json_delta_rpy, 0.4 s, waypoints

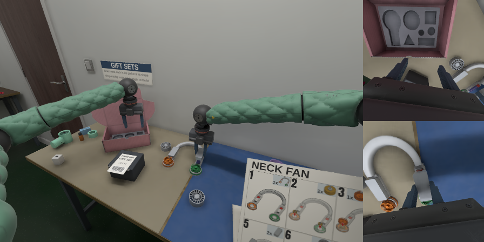R 739 187 62, 0 -1 -100, 4 -100 1, 30. L 719 559 147, 0 0 -100, 45 -89 0, 76. Base. Camera 148 43 551, 82 34 -46, 38 -92 0

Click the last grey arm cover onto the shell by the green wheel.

{"right": {"position": {"x": 1.3, "y": 3.9, "z": -12.3}, "rotation": {"roll": 0.2, "pitch": 0.0, "yaw": 0.5}, "grip": 0.00}, "left": {"position": {"x": 0.1, "y": -0.9, "z": 0.8}}, "base": {"forward": 0.3, "left": 0.3, "turn_left": 0.0}}
